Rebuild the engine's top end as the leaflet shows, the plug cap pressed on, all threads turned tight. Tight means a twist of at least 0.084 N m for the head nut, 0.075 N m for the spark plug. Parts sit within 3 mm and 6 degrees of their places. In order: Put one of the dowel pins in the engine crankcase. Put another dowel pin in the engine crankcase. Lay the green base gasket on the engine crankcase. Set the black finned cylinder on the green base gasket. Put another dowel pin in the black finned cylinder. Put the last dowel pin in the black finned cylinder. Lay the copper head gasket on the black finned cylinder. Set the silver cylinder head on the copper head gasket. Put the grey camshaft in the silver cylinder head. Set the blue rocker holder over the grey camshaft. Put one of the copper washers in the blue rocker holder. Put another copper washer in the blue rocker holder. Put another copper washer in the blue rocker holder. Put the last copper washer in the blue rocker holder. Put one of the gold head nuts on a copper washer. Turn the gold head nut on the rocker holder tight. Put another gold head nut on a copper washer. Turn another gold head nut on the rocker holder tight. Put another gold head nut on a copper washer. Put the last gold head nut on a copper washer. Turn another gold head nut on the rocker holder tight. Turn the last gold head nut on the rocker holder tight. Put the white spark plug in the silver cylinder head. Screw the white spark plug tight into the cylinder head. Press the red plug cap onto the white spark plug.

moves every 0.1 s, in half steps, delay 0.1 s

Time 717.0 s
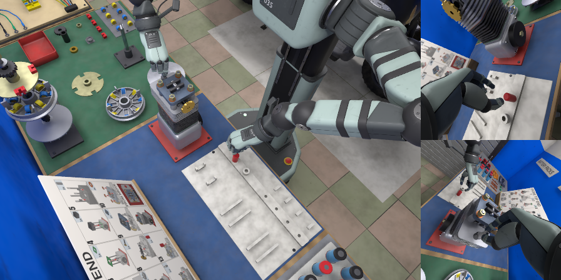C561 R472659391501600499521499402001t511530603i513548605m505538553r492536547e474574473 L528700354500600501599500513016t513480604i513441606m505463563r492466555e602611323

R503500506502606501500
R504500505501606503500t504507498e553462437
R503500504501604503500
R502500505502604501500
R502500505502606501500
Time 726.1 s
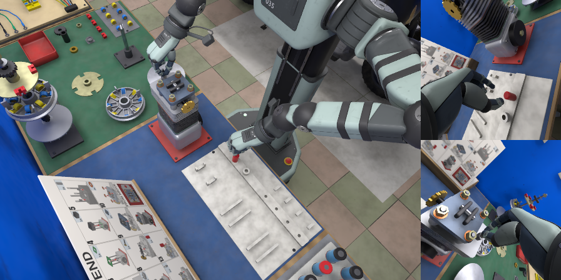C561 R474659390500600498415499447000t516536602i514545604m506538553r492536547e495562453 L528700353500600501599500513016t513480604i513441606m505463563r492466555e601611323

hold
Rt499503499i500496499
Rt500501500i500499500
Rt500499500i500501500
hold
Rt499499500i499501500
Rt499498500i499502500
Rt499496500i499504500
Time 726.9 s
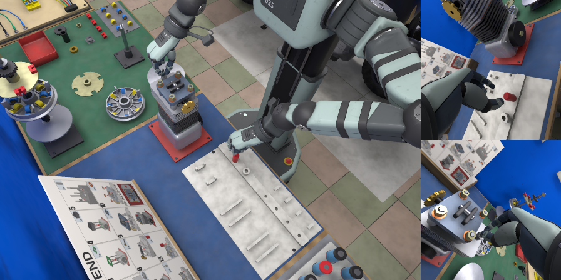C561 R473659390500600498415499447000t517534603i515547604m506538553r492536547e496562452 L528700354500600501599500512016t513480604i513441606m505463563r492466555e601611323

Rt497488501i498511500m500499503r500499503
Rt496486501i498512500m500500505r500499504
Rt495487501m500500505r500499504
Rt498495501i499503501m500500505r500499505
Rt499500501i500499501m500499504
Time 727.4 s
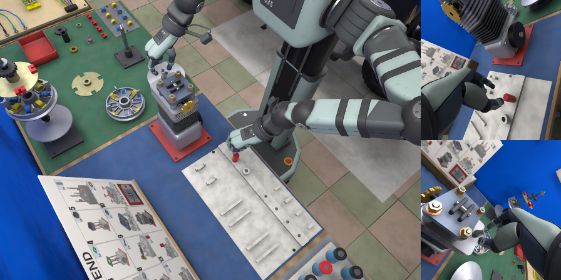C561 R472659392499600499415499448017t513519604i513560605m506538558r492535551e496562452 L528700354500600501599500512016t513480604i513441606m505463563r492466555e601611323

R504500502499498497500t500502500m500499504r500499503
R500500504493488492500m500500502r500499502
R496502507486478484500e442516555
R494502508481468476500e421528583
R494504508475462474500e414544595
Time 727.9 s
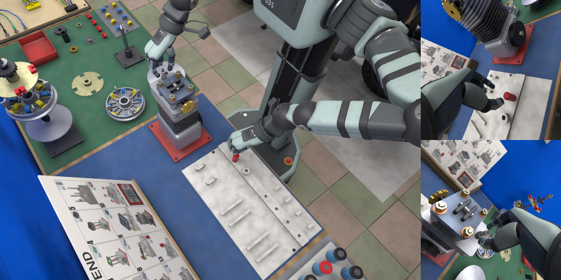C561 R473659391508599493421502438015t513521604i513558606m506537562r492533555e490563458 L528700354500600501599500513016t513480604i513441606m505463563r492466555e601611323

R495504506474458473500
R498504504475458471500
R499502502476460472500
R496504503478466477500
R498510504483476485500
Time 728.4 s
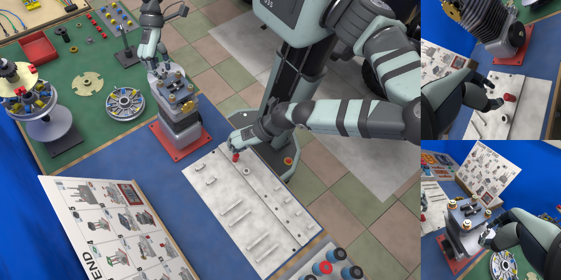C561 R472660391538590480450502413015t513521604i513558606m506537562r492533555e471577481 L528700354500600501599500513016t513480604i513441606m505463563r492466555e601611323

R501518503491486491500
R502526501496494495500
R502526501499498497500
R502516501
hold
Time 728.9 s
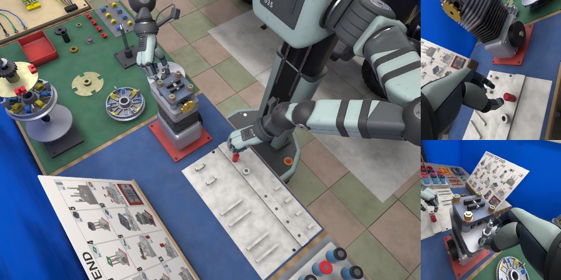C561 R472666391546586479459500409015t513521604i513558606m506537562r492533555e465586484 L528700354500600501599500513016t513480604i513441606m505463563r492466555e601611323

hold
R499498502499500502500i500498500
R497498501t500503500i500495500
Rt500504500i500494500
Rt500504500i500494500
Rt500504500i501493500
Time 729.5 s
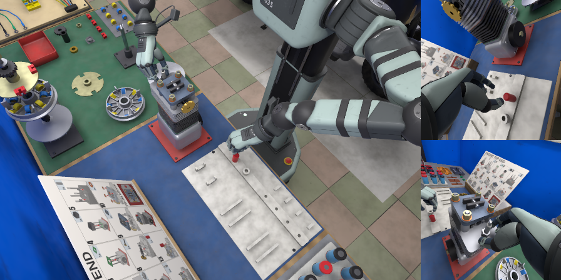C561 R471666391545587479459499409011t513523604i513554606m506537562r492533555e465586483 L528700354500600501599500513016t513480604i513441606m505463563r492466555e601611323

R502498501500504500500t500504500
R503498504500516500500t500504500i500499499
R503498506500528500500t500505498i501491497
R503498506499536502500t502516494i503480492m500500498r500500498
R504500505499536502500t504526489i506470485m500500497
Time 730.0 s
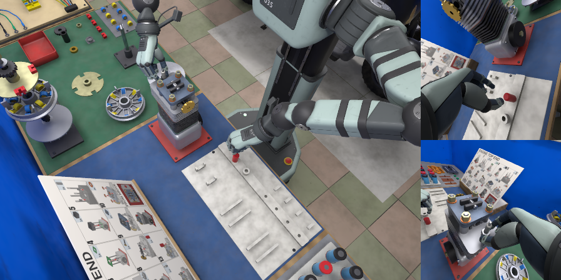C561 R471666391543587474449499414006t512526604i513552606m506537562r492533555e466585484 L528700354500600501599500513016t513480604i513441606m505463563r492466555e601611323

R504500505500536500500t505528487i507468483r500500497
R503500506501538498500m500500497
R503500506500538500500r500500498
R503500506502536501500m500500497r500500498
R503500506502536501500r500500498
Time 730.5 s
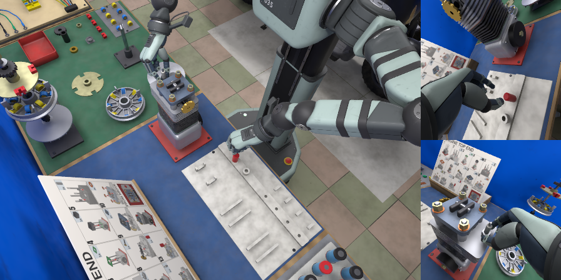C561 R472666391531586460423499437003t510528603i513550606m506537558r492533552e468581480 L528700354500600501599500513016t513480604i513441606m505463563r492466555e601611323

R503500506500538500500e520478449
R503500506500538500500t509526488i506469483m500500498r500500498
R503502506500538500500
R503500506500538500500
R502500505500538500500t511526488m500500498r500501499
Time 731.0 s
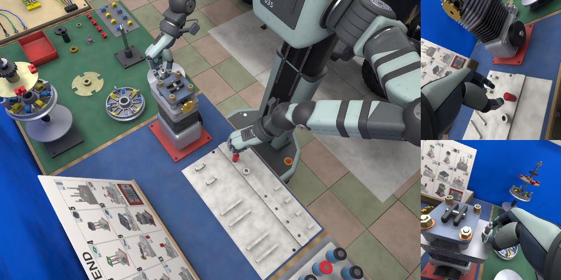C561 R472666391517586452406499466002t508529603i514550606m506537555r492533549e475574466 L528700354500600501599500513016t513480604i513441606m505463563r492466555e601611323

R502500505500538500500
R502500505500536500500
R501500507500524500500t514526488m500501499r499501499
hold
hold
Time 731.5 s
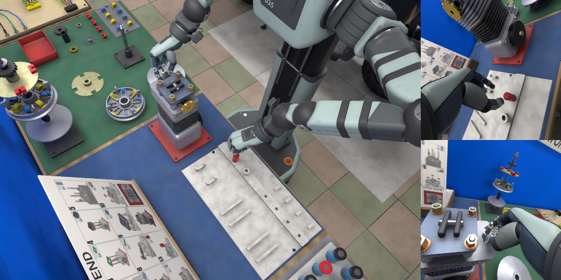C561 R472666391502586449400499494001t505530602i515550606m506537553r492535548e486570450 L528700354500600501599500513016t513480604i513441606m505463563r492466555e601611323

Rt517525488r500501499
R499500506500504500500
R501500507499514502500
R501500507499524502500t518526488i505469483
R501500507502528501500
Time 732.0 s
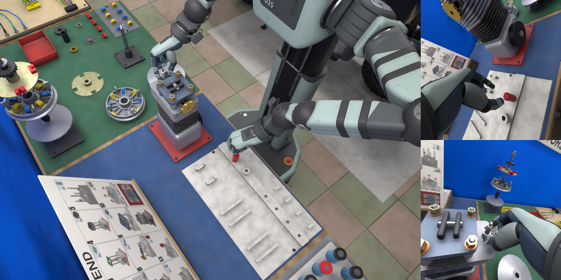C561 R472666391500586449400499498002t506530602i515550606m506538552r491536547e488570448 L528700354500600501599500513016t513480604i513441606m505463563r492466555e601611323

R501500507500528500500t519525487
R503500499498518499500
R501500494498508499500t514526487i506473485
R501498494
hold
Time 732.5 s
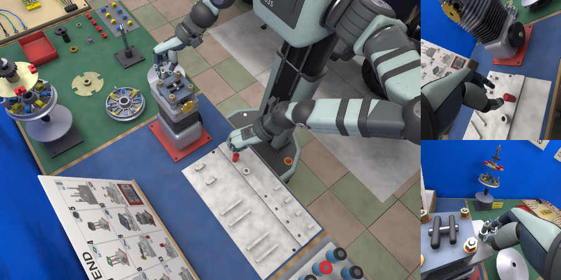C561 R472666393491586450401499516001t511529603i513547605m506538552r491536547e494570441 L528699354500600500599500512016t513480604i513441606m505463563r492466555e601611323

Rt510520492i504479490
Rt504507498i501493497
Rt500499500i500501500
hold
Rt502500500
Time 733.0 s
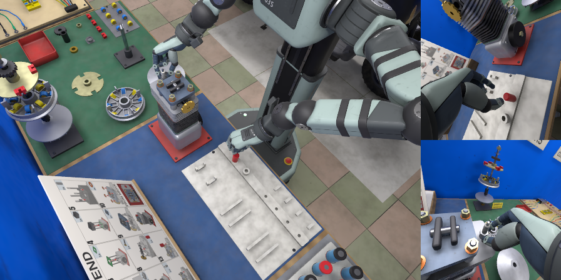C561 R472666392491586450401499516004t508527603i513550606m506538552r491536547e494570441 L528700354500600501599500513016t513480604i513441606m505463563r492466555e601611323

Rt503500500i500500499
Rt503497500i499502499
Rt504493500i499508499m500499502r500499502
Rt506491501i499509500m500500504r500499504
Rt507492501i500506500m500499504r500499504
R503500504500498500500t502498501m499499506r500499505
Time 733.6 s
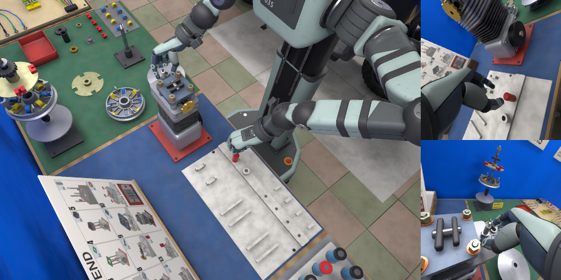C561 R472666391491586450401499517014t511521603i512556605m506538554r491535549e495570440 L528700354500600501599500513016t513480604i513441606m505463563r492466555e601611323

R502494505500488500500t499502501m499499506r500499504
R500488504500478500500r500499504
R498486504500472500500t499502500m500500502
R498486504501470498500m500500501
R498486504501468498500m500500501
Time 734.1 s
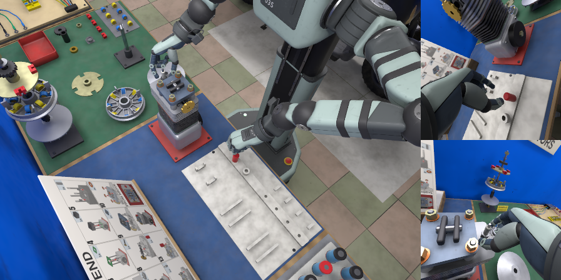C561 R472664391498586449400499503015t512520605i513559605m505536561r491534555e491568447 L528700354500600501599500513016t513480604i513441606m505463563r492466555e601611323

R498484504500468500500e451506572
R500484504497470501500
R501488503498474499500
R501492503500484500500
hold
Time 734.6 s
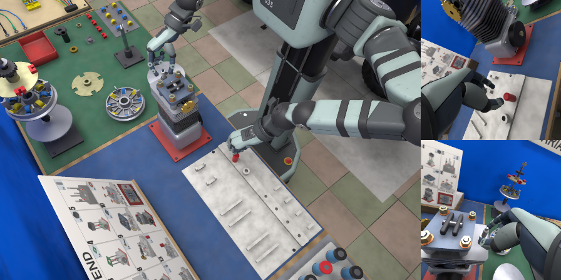C561 R472661392512586451403499476015t512520604i513559605m505536562r491534555e480569464 L528700354500600501599500513016t513480604i513441606m505463563r492466555e601611323

hold
hold
hold
hold
hold
